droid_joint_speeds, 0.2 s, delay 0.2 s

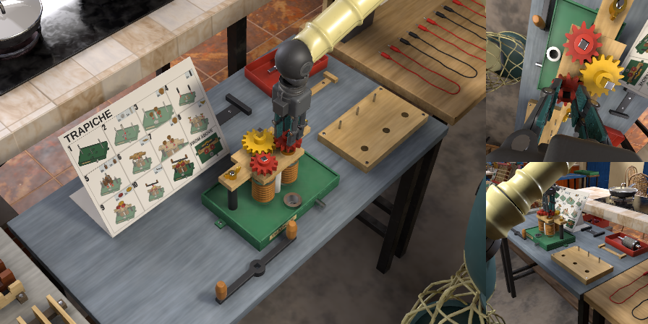R joints 125 11 63 101 -57 -68 -9, 651 140 202, 0 0 -100, 99 -11 0, 29. Torso joints 582. Base. Camera 43 1128 1407, 40 -52 -75, -80 -61 0

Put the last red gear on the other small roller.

[-0.02, -0.01, -0.03, 0.01, -0.02, 0.04, 0.02, 1.00, 0.000, 0.000, 0.000, 0.00]
